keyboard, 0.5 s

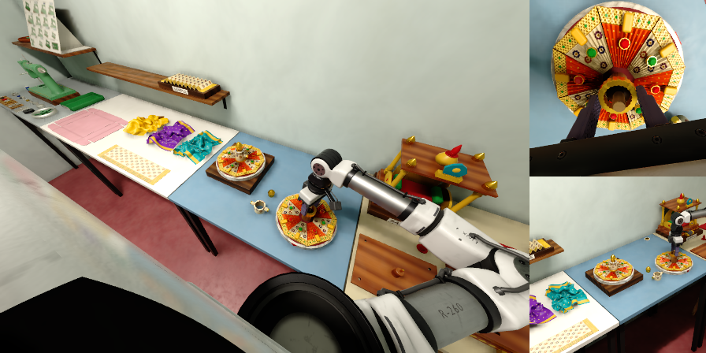R 165 557 347, -1 100 -1, -80 -1 -60, 50. Base. Camera 1448, 0 74 67, 100 0 0

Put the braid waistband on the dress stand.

> a1 f33 x10
